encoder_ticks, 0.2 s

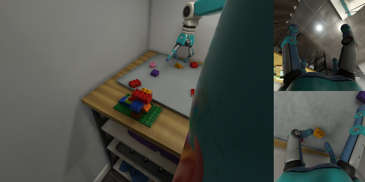R joints 4 70 -13 48 85 -70 -12, 268 -741 59, 3 6 -100, 90 -43 0, 45, tips 0 -29 123, 96 0 108, 0 29 123, -94 0 110. L joints -55 49 40 137 -113 93 -88, 98 518 185, 0 0 -100, 0 -100 0, 126, tips 0 73 123, 73 0 123, 0 -73 123, -73 0 123. Torso joints 591. Base. Head -58 40. Camera 120 -72 375, 41 -65 -64, -85 -53 0
2091,2841,1896,2594,3011,1248,1910,45,0,-29,123,96,0,108,0,29,123,-94,0,110,1426,2610,2504,3610,760,3110,1052,126,0,73,123,73,0,123,0,-73,123,-73,0,123,591,0,0,2048,1389,2503

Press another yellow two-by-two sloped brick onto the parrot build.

2126,2805,1879,2533,2988,1271,1888,46,0,-29,123,96,0,108,0,30,123,-97,0,107,1425,2610,2504,3610,760,3110,1052,126,0,73,123,73,0,123,0,-73,123,-73,0,123,591,0,0,2048,1389,2502
